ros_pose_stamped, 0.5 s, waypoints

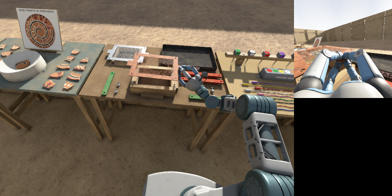R 727 79 139, 73 66 20, 55 -38 -75, 2, tips 0 -12 155, 13 0 156, 0 9 156, -10 0 156. Base. Head 9 50. Camera 17 175 689, 63 10 -77, 16 -99 0
pose: {position: {x: 0.7271, y: 0.0787, z: 0.1387}, orientation: {x: -0.632, y: 0.042, z: -0.540, w: 0.554}}
gripper: {position: 0.0016}
thumb: {thumb_x: 0.0000, thumb_y: -0.0115, thumb_z: 0.1551}
index: {index_x: 0.0126, index_y: 0.0000, index_z: 0.1557}
middle: {middle_x: 0.0000, middle_y: 0.0091, middle_z: 0.1560}
ring: {ring_x: -0.0101, ring_y: 0.0000, ring_z: 0.1556}
base: {forward: 0.0000, left: 0.0000, turn_left: 0.000}
head: {pan: 0.156, tilt: 0.872}

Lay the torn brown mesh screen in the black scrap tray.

pose: {position: {x: 0.7271, y: 0.0786, z: 0.1588}, orientation: {x: -0.625, y: 0.045, z: -0.542, w: 0.560}}
gripper: {position: 0.0000}
thumb: {thumb_x: -0.0010, thumb_y: 0.0095, thumb_z: 0.1411}
index: {index_x: -0.0235, index_y: 0.0010, index_z: 0.1267}
middle: {middle_x: -0.0020, middle_y: -0.0299, middle_z: 0.1210}
ring: {ring_x: 0.0280, ring_y: 0.0010, ring_z: 0.1237}
